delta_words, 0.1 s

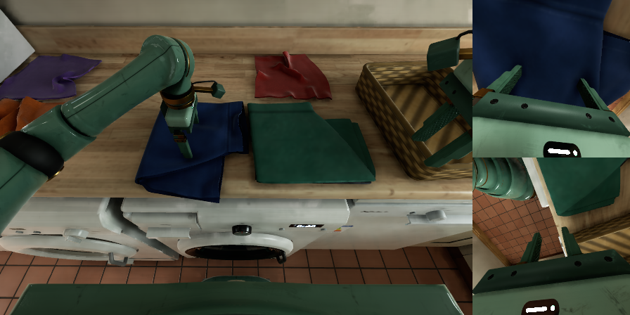R 308 250 188, 0 100 -1, 12 1 99, 41. L -121 407 343, 1 100 0, -3 0 -100, 110. Base. Head 0 56. Camera 1339, 0 83 56, 100 0 0

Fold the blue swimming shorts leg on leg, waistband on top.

R right 0 L left 16 down 2 near 1 ccw 3 close 1 B500500500
